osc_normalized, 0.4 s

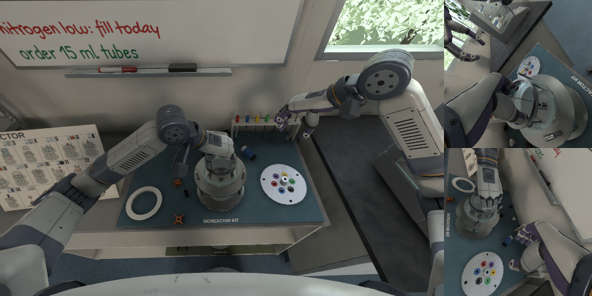R 478 -203 1094, 0 -1 -100, 63 78 0, 45, tips 15 17 124, 21 77 125, 4 77 125, -12 77 122, -27 79 109. L 448 1 987, 22 -4 -97, -3 100 -4, 52, tips 17 1 126, 16 -89 128, 6 -43 74, -10 -40 66, -21 -39 59. Base. Head 0 50. Camera 127 0 1438, 64 0 -77, 0 -100 0

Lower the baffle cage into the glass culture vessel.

[0.000, 0.000, 0.000, 0.000, 0.000, 0.000, 0.07, 0.000, 0.000, 0.000, 0.000, 0.000, 0.000, 0.000, 0.000, 0.000, 0.000, 0.000, 0.000, 0.000, 0.000, 0.000, 0.010, 0.006, -0.249, 0.000, 0.017, 0.005, -1.00, 0.000, 0.000, 0.000, 0.000, 0.000, 0.000, 0.000, 0.000, 0.000, 0.000, 0.000, 0.000, 0.000, 0.000, 0.000, 0.000, 0.000, 0.000, 0.000, 0.000]
